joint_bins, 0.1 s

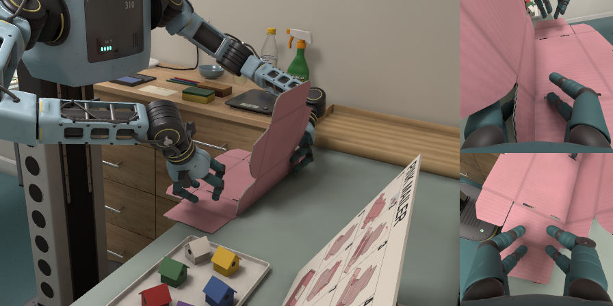R joints 53 56 -72 108 91 -56 19, 441 -108 851, 5 58 -81, 91 30 27, 31, tips 19 -24 131, 19 23 131, -19 23 131, -19 -23 131. L joints 38 45 -49 71 121 -69 -11, 510 166 834, 4 -87 -49, -99 4 -14, 37, tips 19 27 131, 19 -26 131, -19 -27 131, -19 26 131. Torso joints 682. Base. Camera 903 -867 1313, -44 81 -39, 87 49 5

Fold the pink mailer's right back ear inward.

125 121 133 106 147 123 123 75 128 128 128 128 128 128 128 128 128 128 128 128 128 128 128 128 128 128 128 50 128 128 128 128 128 128 128 128 128 128 130 127 128 128 128 128
